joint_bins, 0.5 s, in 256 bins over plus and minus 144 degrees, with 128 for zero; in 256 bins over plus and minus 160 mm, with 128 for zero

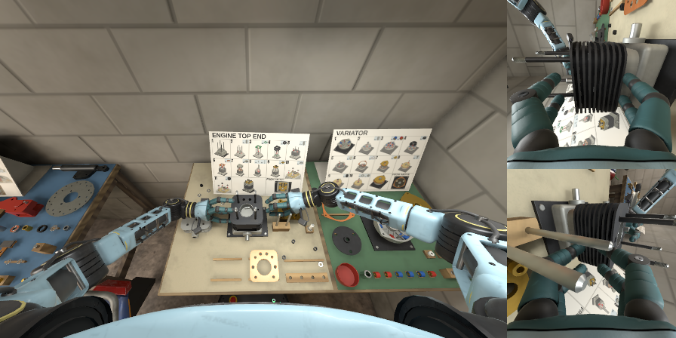R joints 46 49 -86 87 -38 39 76, 418 -67 915, 0 88 -47, 0 47 88, 16, tips 18 -16 131, 19 16 131, -19 16 131, -19 -16 131. L joints 24 37 -58 62 -30 69 54, 407 87 908, -1 -100 -7, 0 7 -100, 84, tips 19 51 131, 19 -50 131, -19 -50 131, -19 51 131. Torso joints 833. Base. Head 0 52. Camera 129 0 1526, 62 0 -79, 0 -100 0

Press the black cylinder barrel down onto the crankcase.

128 128 128 128 128 128 128 38 128 128 128 128 128 128 128 128 128 128 128 128 128 129 128 129 128 128 128 119 128 117 128 128 148 128 128 147 127 128 109 128 128 128 128 128 128 128
